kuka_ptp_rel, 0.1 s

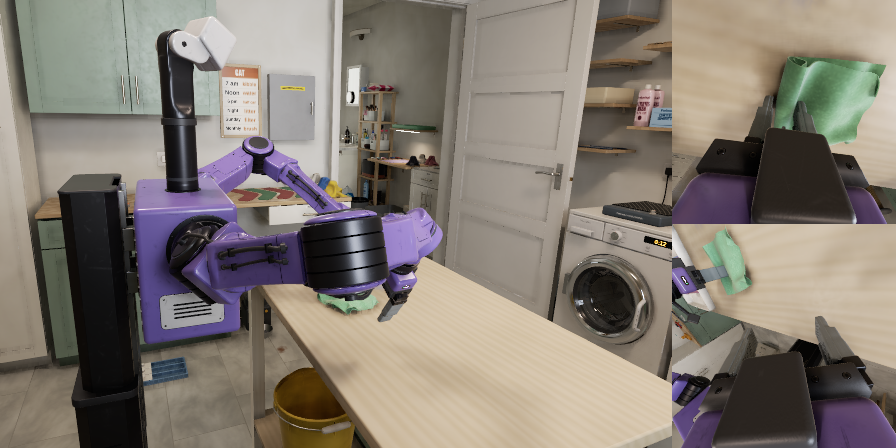R joints 133 64 48 121 -28 -67 50, 418 -148 970, -6 57 -82, 9 -81 -57, 85. L joints 120 38 48 111 -54 -73 89, 463 162 856, 0 0 -100, 14 -99 0, 32. Torso joints 698. Base. Camera -8 -959 1357, 37 90 -24, 93 -37 2

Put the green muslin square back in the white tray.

R: PTP_REL {A1 -0.04, A2 -0.04, A3 0.01, A4 -0.06, A5 0.03, A6 0.00, A7 -0.03}
L: PTP_REL {A1 -0.14, A2 -0.38, A3 0.09, A4 -0.14, A5 0.02, A6 0.16, A7 0.15}
L: GRIP(28.6)
